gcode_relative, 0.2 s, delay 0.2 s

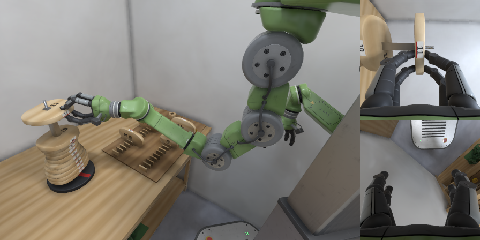R 260 -141 147, 0 0 -100, 0 100 0, 126, tips 18 -74 147, 18 74 147, -18 74 147, -18 -74 147. L 308 745 327, 13 99 -3, 0 3 100, 11, tips 19 12 146, 18 -15 146, -18 -14 146, -18 14 145. Base. Camera -273 480 637, 82 -20 -53, -19 -98 8

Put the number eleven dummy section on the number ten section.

T2 G91 G1 X0.0 Y0.1 Z-20.3 A0.0 B0.0 C0.0 S0.0
